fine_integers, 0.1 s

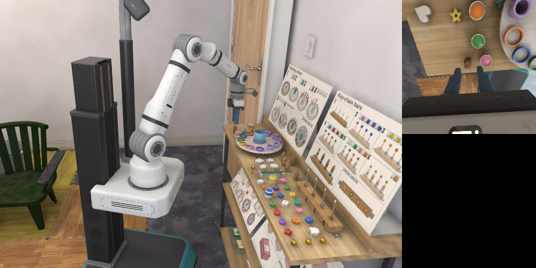R 383 462 69, -1 -1 -100, 31 -95 0, 30. Base. Camera 473 -1038 655, -16 90 -41, 98 18 2
38303,46185,6945,30987,4881,-91,3003,0,0,0

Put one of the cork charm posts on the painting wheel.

38325,46336,4932,30988,4877,-76,3003,8,0,0
